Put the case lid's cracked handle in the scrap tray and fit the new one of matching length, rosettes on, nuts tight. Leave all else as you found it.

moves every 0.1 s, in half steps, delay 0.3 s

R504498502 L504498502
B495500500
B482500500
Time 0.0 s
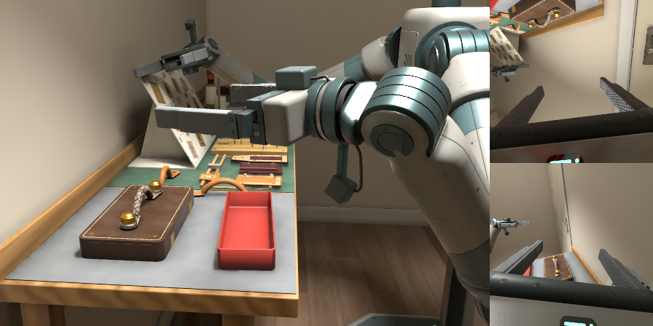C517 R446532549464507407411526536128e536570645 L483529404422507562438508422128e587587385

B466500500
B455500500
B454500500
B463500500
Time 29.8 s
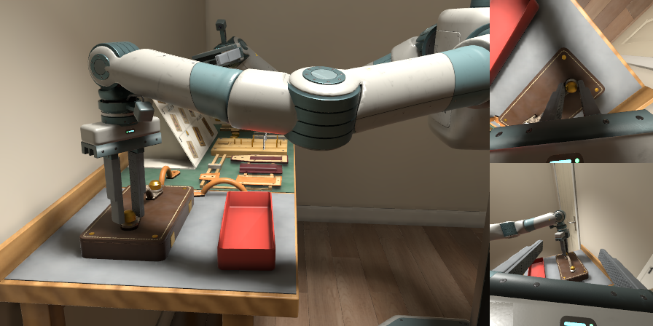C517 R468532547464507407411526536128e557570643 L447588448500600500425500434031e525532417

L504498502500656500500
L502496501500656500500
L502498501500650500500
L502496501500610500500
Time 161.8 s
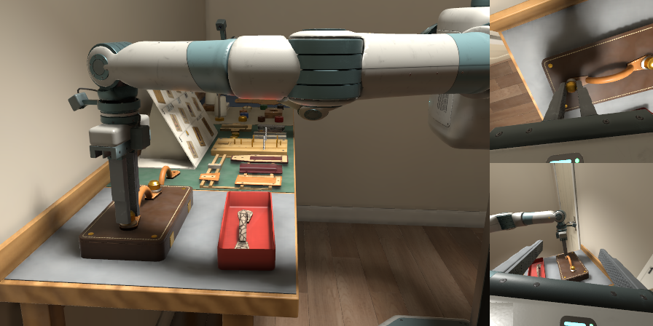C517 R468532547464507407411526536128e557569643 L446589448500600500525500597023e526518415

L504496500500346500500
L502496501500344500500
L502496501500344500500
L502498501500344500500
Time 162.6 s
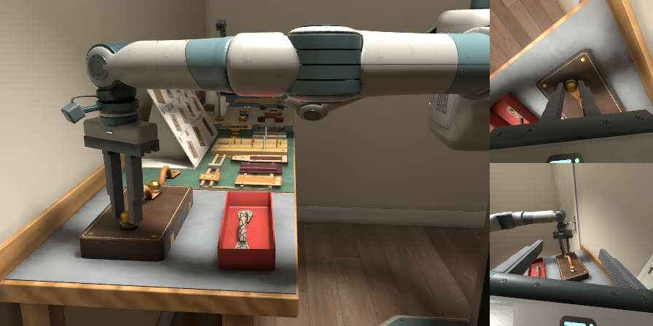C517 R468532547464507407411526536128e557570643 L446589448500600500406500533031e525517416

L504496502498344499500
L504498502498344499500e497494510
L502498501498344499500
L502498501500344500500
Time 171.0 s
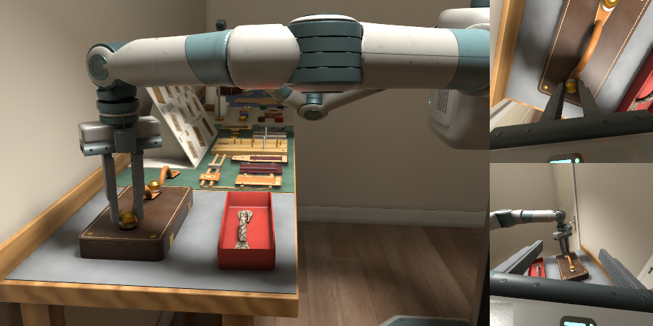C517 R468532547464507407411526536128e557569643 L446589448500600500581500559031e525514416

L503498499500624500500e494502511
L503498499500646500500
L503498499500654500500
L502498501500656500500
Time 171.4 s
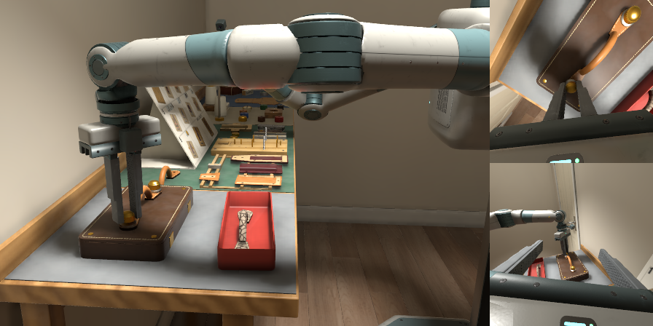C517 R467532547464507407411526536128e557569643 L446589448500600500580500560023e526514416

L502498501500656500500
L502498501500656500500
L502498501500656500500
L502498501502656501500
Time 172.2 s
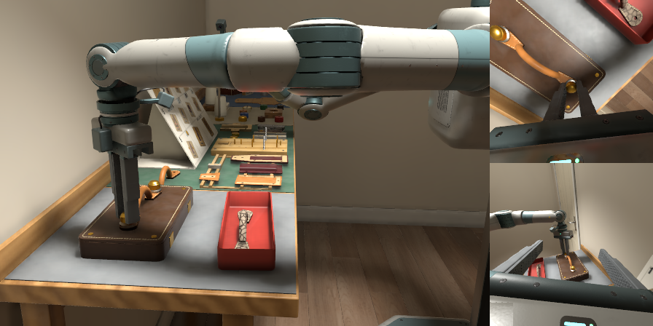C517 R468532547464507407411526536128e557569643 L446589448501600500549500413023e525516416

L502498501502658501500e496500507
L502498501502658501500
L502498501502656501500
L502498501502656501500
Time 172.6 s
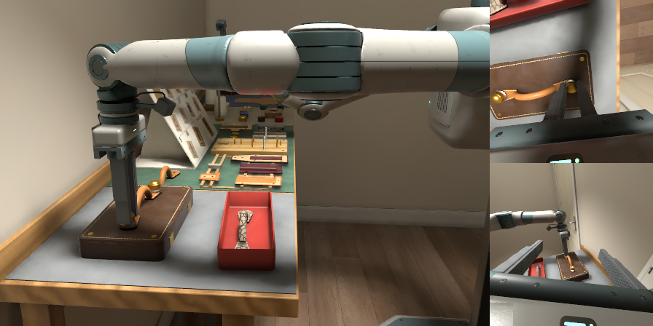C517 R468532547464507407411526536128e557569643 L446589448501600500479500402023e525517416

L501498503500656500500
L501498503500656500500
L501498503500656500500
L501498503500656500500
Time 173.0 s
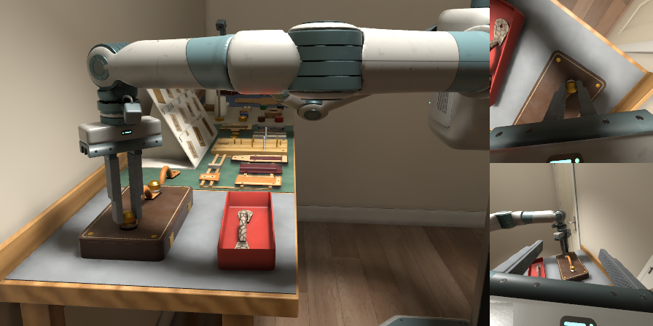C517 R468532547464507407411526536128e557569643 L446589447500600500413500450023e526516416

L504498502500658500500
L504498502500658500500
L504498502500658500500
L504498502500656500500
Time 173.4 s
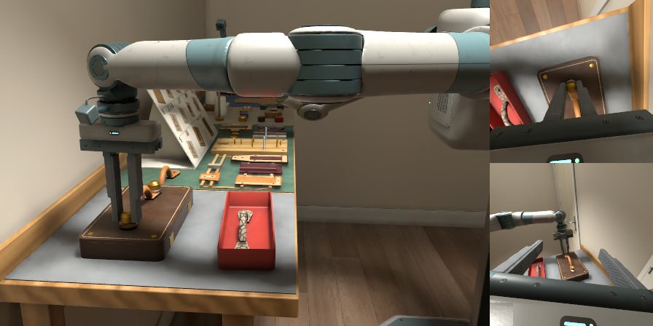C517 R468532546464507407411526536128e557569643 L446589447500600500408500539023e526518416

L504498502500656500500e492502511
L504498502500648500500
L504498502500610500500
L504498502500566500500
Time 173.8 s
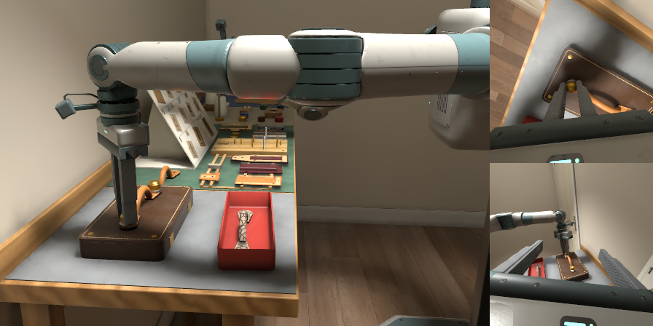C517 R467532547464507407411526536128e557569643 L446589448500600500467500594023e526518415

hold
hold
hold
hold
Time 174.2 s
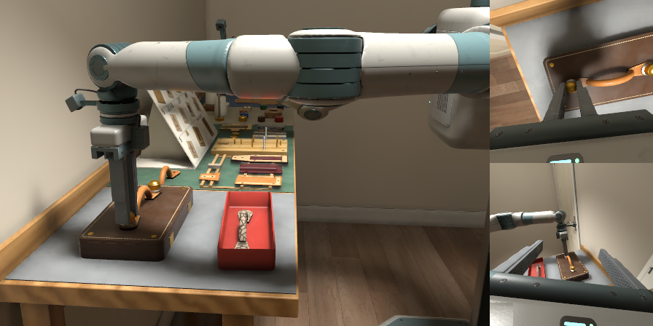C517 R468532547464507407411526536128e557569643 L446589448500600500523500597023e526518415

L504498502500454500510
L504498502500408500508
L504498502500368500500
L503496499500352500500
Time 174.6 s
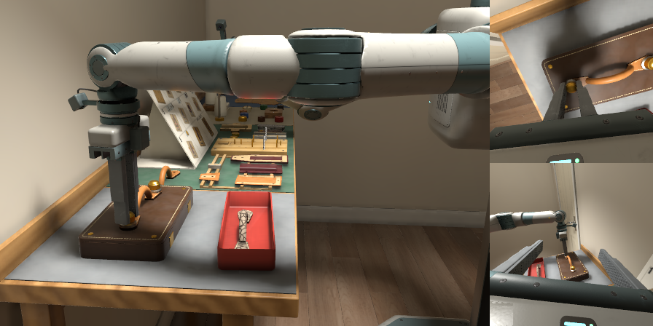C517 R467532547464507407411526536128e557569643 L446589448500600500525500597023e526518415

L503498499500348500500
L503498499500346500500e494494511
L502498501500344500500
L502496501500344500500
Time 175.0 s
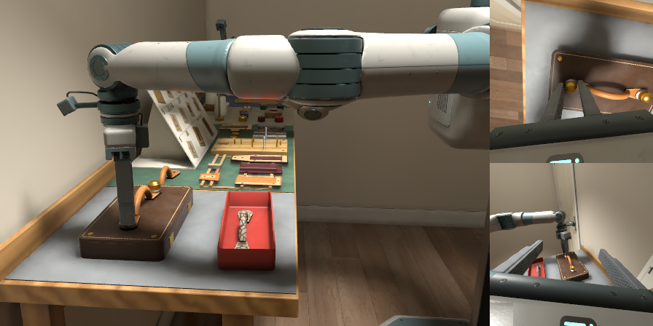C517 R468532547464507407411526536128e557569643 L446589448500600500471500596031e526518416

L502494501500344500500
L503496499500344500500
L503498499500344500500
L502498501500344500500
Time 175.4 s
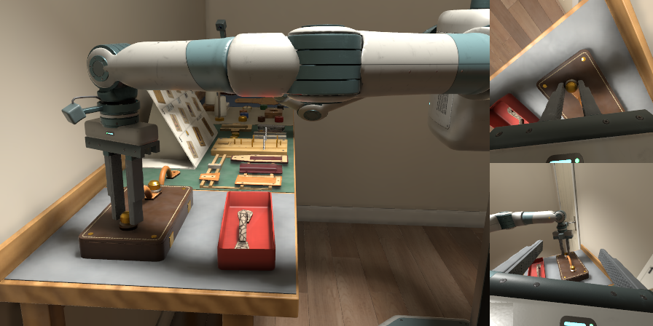C517 R467532547464507407411526536128e557570643 L446589448500600500406500535031e525517416

L502498501500344500500
L504498502500344500500
L504498502500344500500
L504498502500342500500
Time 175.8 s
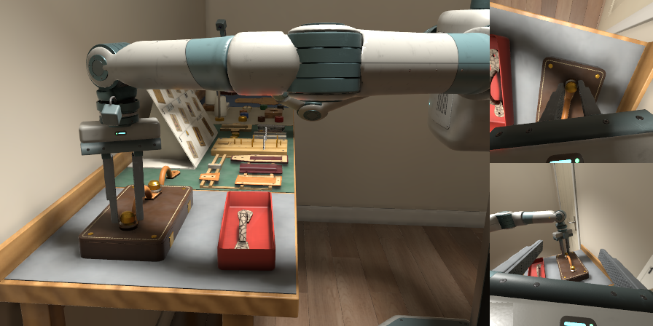C517 R468532547464507407411526536128e557570643 L446589448501600500407501464031e525517416

L502496501500342500500
L502496501498344499500e496492511
L502496501498344499500
L502496501498344499500
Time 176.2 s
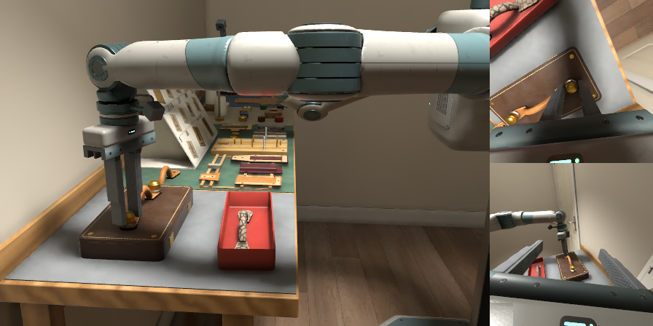C517 R468532547464507407411526536128e557570643 L446589448500600501474501404031e526517416

L503498499497344501500
L503498499499344502500
L504498500499344502500
L503496499500344500500
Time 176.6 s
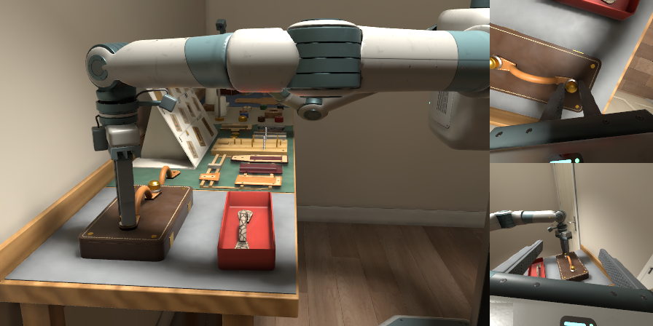C517 R468532547464507407411526536128e557569643 L446589448501600500553500415031e525515416

L502496501500344500500
L502498501500350500500
L504498502500390500500
L504498502500442500481
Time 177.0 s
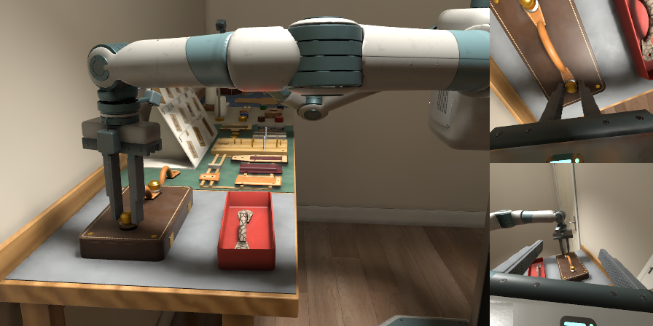C517 R468532547464507407411526536128e557569643 L446589447500600500598500482031e526515416

L504498502500516500500
L502498501500580500500e494502511
L502498501500624500500
L502498501500646500500
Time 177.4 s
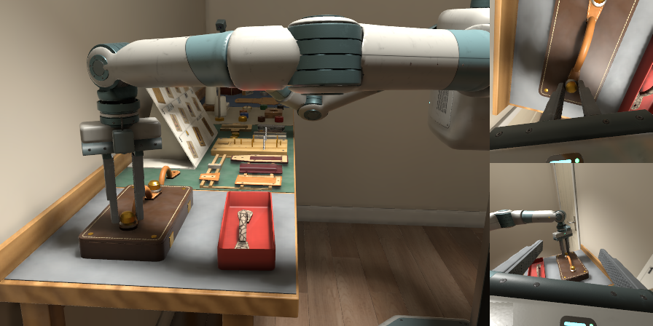C517 R468532547464507407411526536128e557569643 L446589448500600500593500536023e526515416

L502498501500654500500
L502498501500656500500
L502498501500656500500
L502498501500656500500
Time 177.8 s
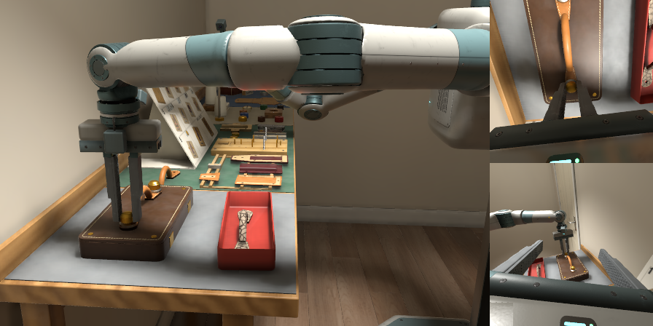C517 R468532547464507407411526536128e557569643 L446589448500600500599500486023e525515416

L502498501500656500500
L502498501500656500500
L502498501500656500500
L502498501500656500500e494500511
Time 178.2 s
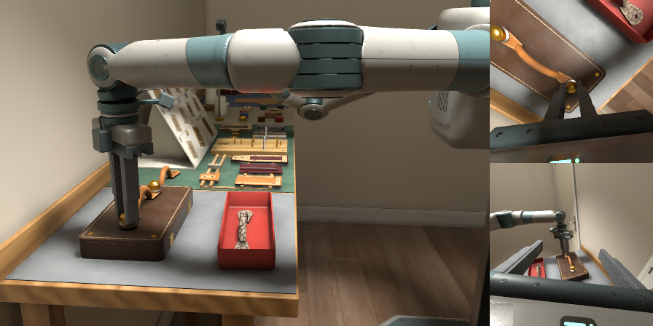C517 R468532547464507407411526536128e557569643 L446589448500600500548500412023e525516416

L502498501500658500500
L502498501500658500500
L502498501500658500500
L502498501500656500500
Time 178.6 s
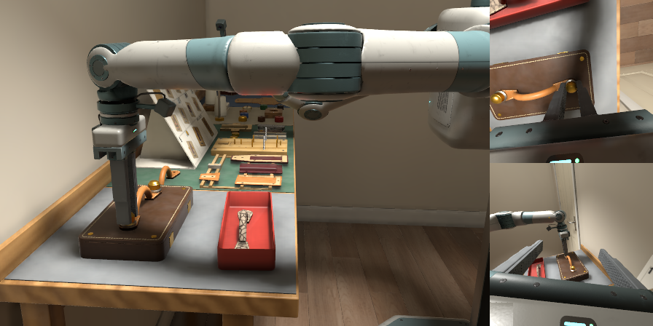C517 R468532547464507407411526536128e557569643 L446589448500600500478500402023e525517416

L502498501500656500500
L502498501500656500500
L502498501500656500500
L502498501500656500500
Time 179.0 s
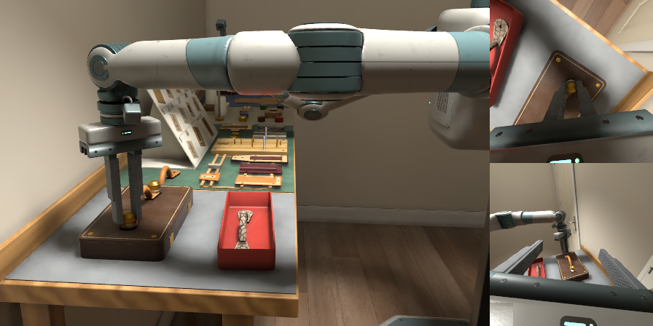C517 R468532547464507407411526536128e557569643 L446589448500600500413500451023e526517416

L504498502500656500500
L504498502500656500500
L504498502500658500500
L504498502500658500500e495500509
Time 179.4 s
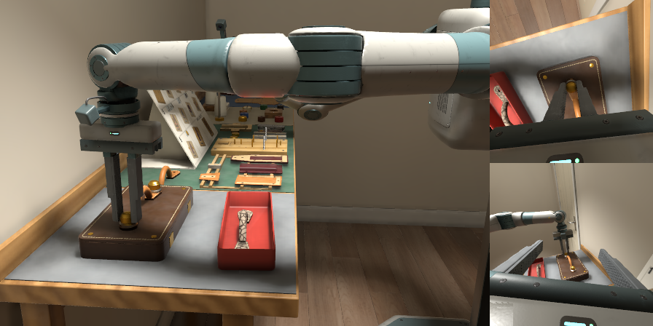C517 R468532547464507407411526536128e557569643 L446589448500600500405500530023e526518416

L504498502500658500500
L504498502500648500500
L504498502500610500500
L504498502500566500500
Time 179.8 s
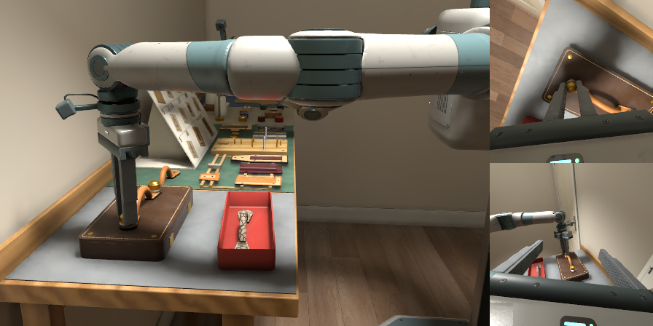C517 R467532547464507407411526536128e557569643 L446589448500600500468500595023e526518415

hold
hold
hold
hold
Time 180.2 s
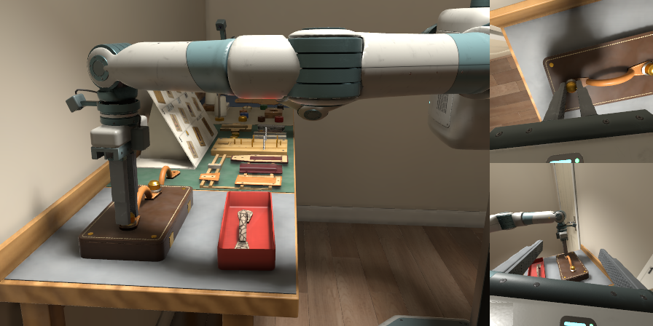C517 R467532547464507407411526536128e557569643 L446589448500600500522500598023e526518415

L504498502500454500510
L504498502500408500508
L502498501500368500500
L503498499500350500500
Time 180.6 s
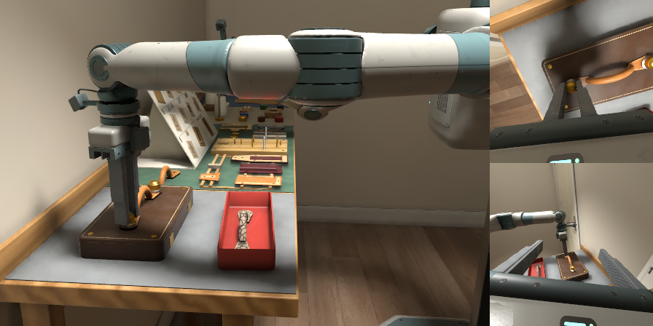C517 R467532547464507407411526536128e557569643 L446589448500600500526500596023e526518415

L503498499500346500500
L503498499500344500500
L502496501500344500500e494498511
L502496501500342500500
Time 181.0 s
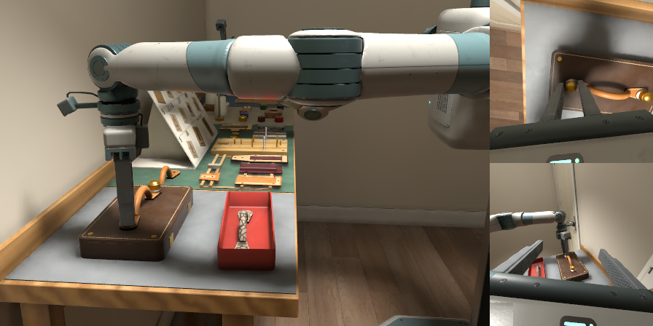C517 R468532547464507407411526536128e557569643 L446589448500600500472500596031e526518415

L502496501500342500500
L502498501500342500500
L502498501500342500500e497494510
L504498502500342500500
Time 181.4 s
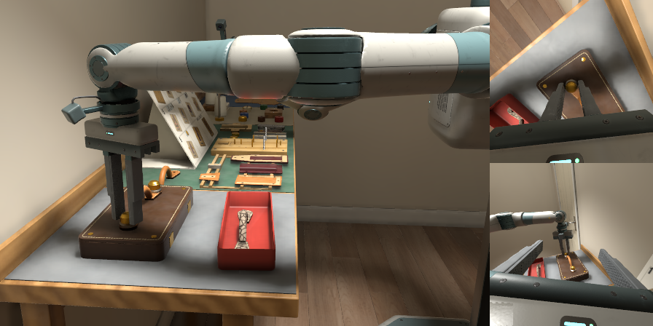C517 R468532547464507407411526536128e558569643 L446589448500600500406500534031e525518416

L504496502500344500500
L502496501500344500500
L503498499500344500500
L503498499500342500500
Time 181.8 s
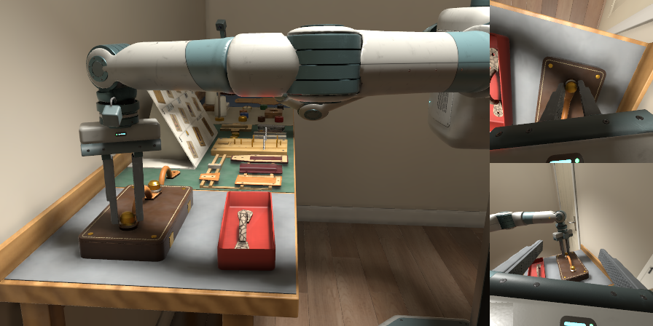C517 R467532547464507407411526536128e557569643 L446589448501600500412500453031e525517416

L502498501500342500500
L504496502500342500500
L504496502498344499500
L504496500498344499500
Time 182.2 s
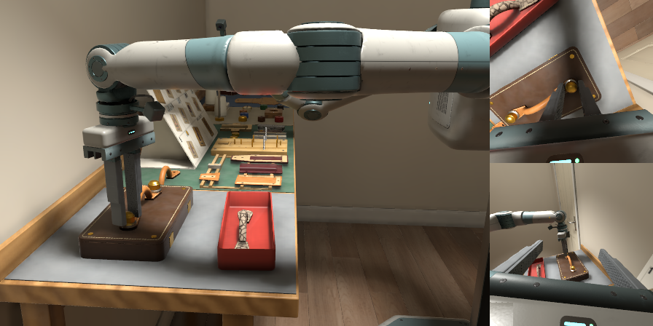C517 R468532547464507407411526536128e557569643 L446589448501600500465501406031e525516416

L503498499498344499500
L503498499499342502500e493492508
L502498501499342502500
L502496501500342500500
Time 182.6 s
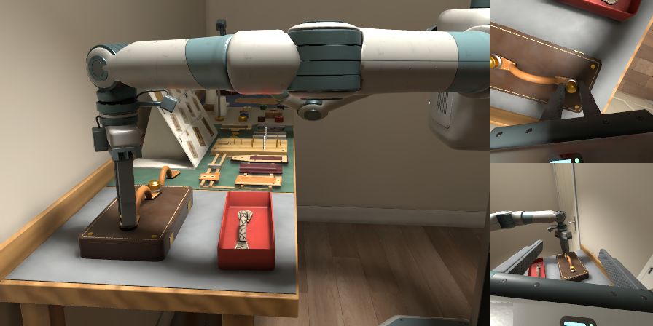C517 R468532547464507407411526536128e557569643 L446589448501600500554500416031e525516416

L502496501500342500500
L502498501500342500500
L504498502500344500500
L504498502500350500500
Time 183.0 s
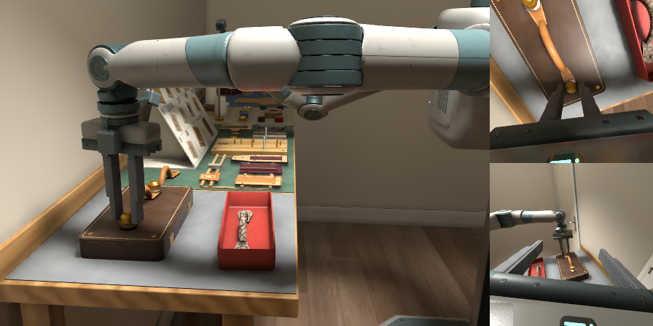C517 R468532547464507407411526536128e557569643 L446589448500600500599500484031e526515416

L504496500500390500500
L503498499500442500481
L503498499500518500500
L502498501500582500500
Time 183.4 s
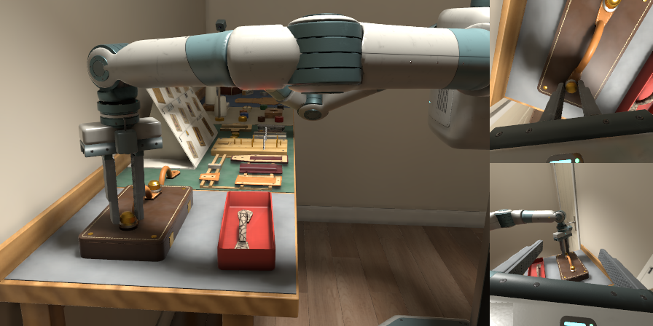C517 R468532547464507407411526536128e557569643 L446589448500600500579500561031e526514416

L502498501500626500500
L502498501500646500500
L502498501500654500500
L502498501500656500500e494506511
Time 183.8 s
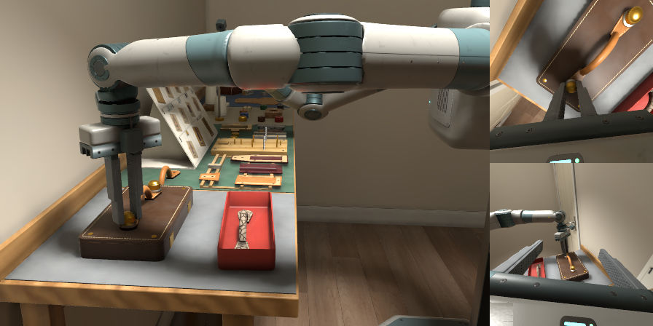C517 R468532547464507407411526536128e557569643 L446589448500600500579500562023e526514416

L502498501500658500500
L502498501500658500500
L502498501500658500500
L502498501500658500500
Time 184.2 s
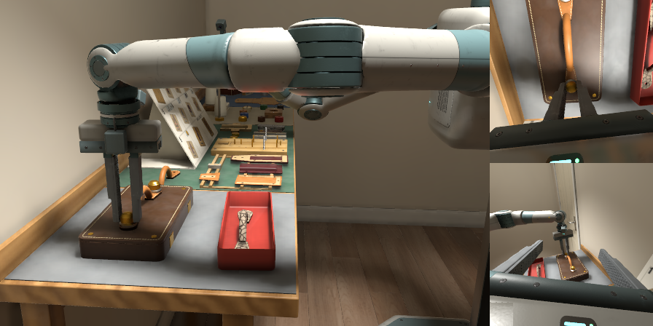C517 R468532547464507407411526536128e557569643 L446589448500600500597500478023e526515416

L502498501500658500500
L502498501500658500500
L502498501500658500500
L502498501500658500500e498502508
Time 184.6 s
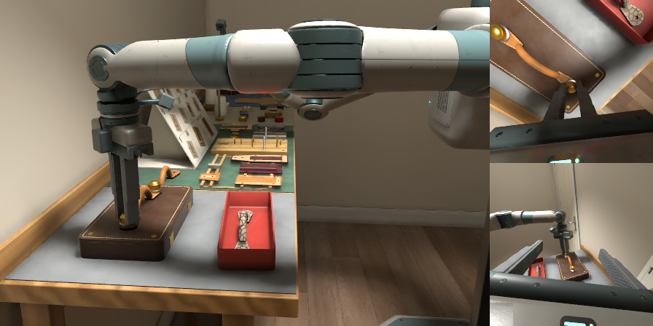C517 R468532547464507407411526536128e557569643 L446589448500600500558500418023e525516416

L502498501502658501500
L502498501502658501500
L502498501502658501500
L502498501502658501500
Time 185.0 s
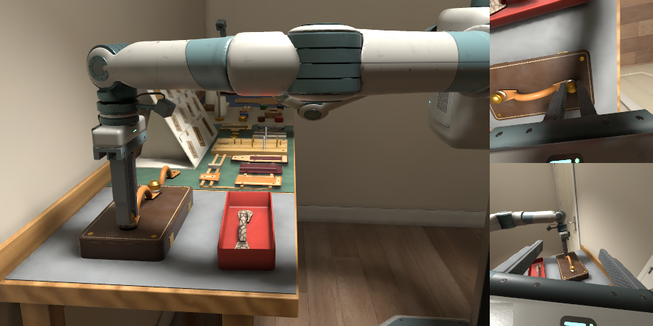C517 R468532547464507407411526536128e557569643 L446589448500600500478500402023e525517416

L502498501500658500500
L502498501500658500500
L502498501500658500500
L502498501500658500500
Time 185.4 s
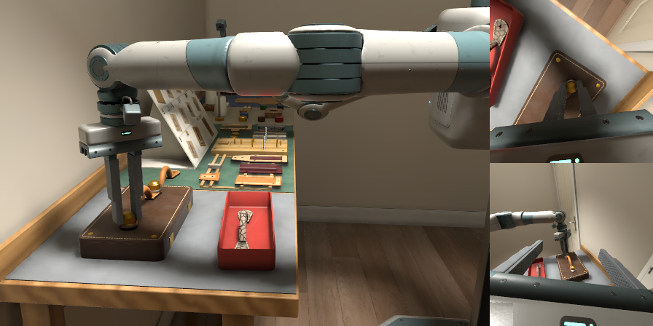C517 R468532547464507407411526536128e557569643 L446589448500600500408500460023e525517416

L502498501500660500500
L502498501500652500500e494498511
L502498501500612500500
L504498502500568500500
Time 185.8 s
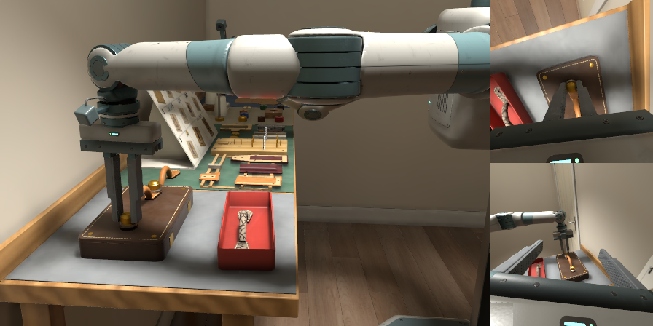C517 R468532547464507407411526536128e557569643 L446589448500600500409500541023e525518416

L504498502
hold
hold
hold
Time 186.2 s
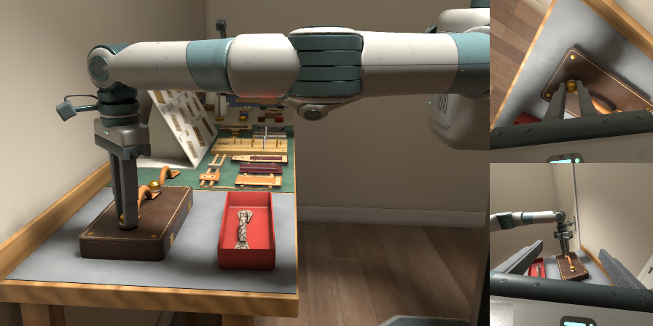C517 R468532547464507407411526536128e557569643 L446589448500600500445500584024e526517416

L502498501500546500500
L502498501500582500500
L502498501500582500500
L502498501500554500500
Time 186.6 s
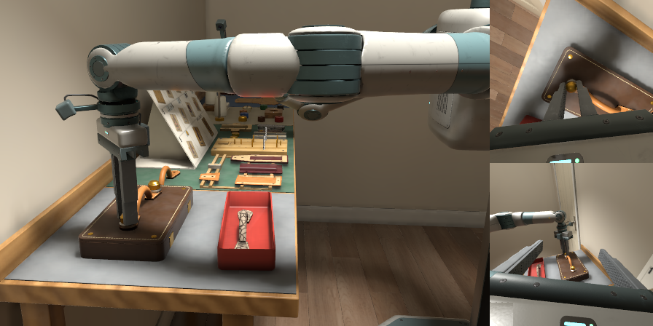C517 R468532547464507407411526536128e557569643 L446589448500600500448500586024e526517416

hold
L504498502
hold
hold
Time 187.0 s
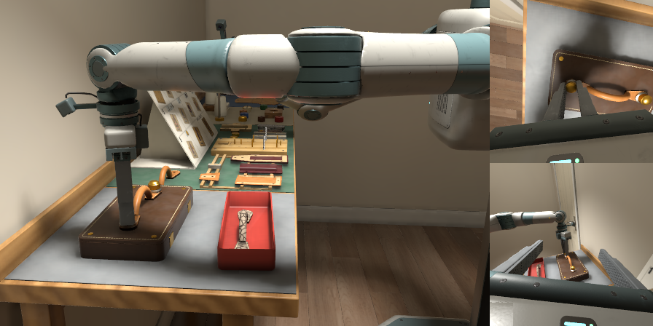C517 R468532547464507407411526536128e557569643 L446589448500600500480500598024e525518416

L504498502500504500510
hold
hold
hold
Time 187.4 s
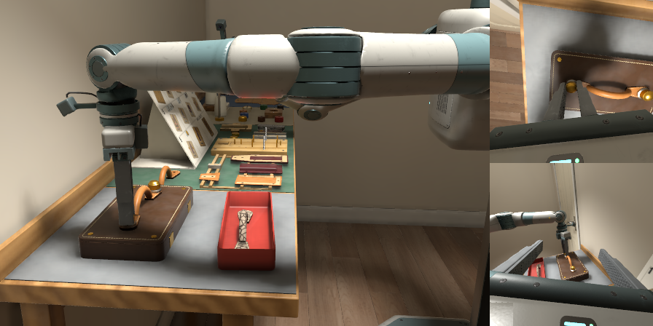C517 R468532547464507407411526536128e557569643 L446589448500600500484500599023e525518416

hold
L503492499
L503486499
L503476499
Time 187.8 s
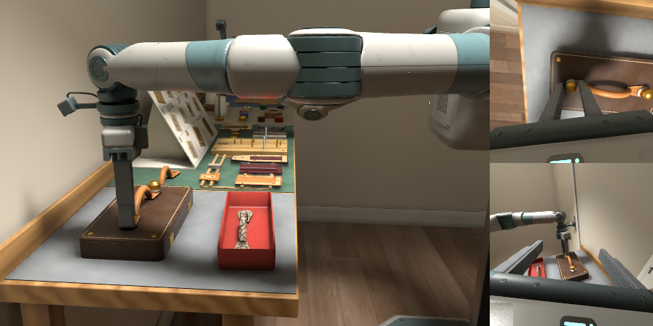C517 R468532547464507407411526536128e557569643 L446589448500600500486500599033e525518416

L502468501501500503536
L500452500499500513500
L497434501497500526500
L498412499496500537500
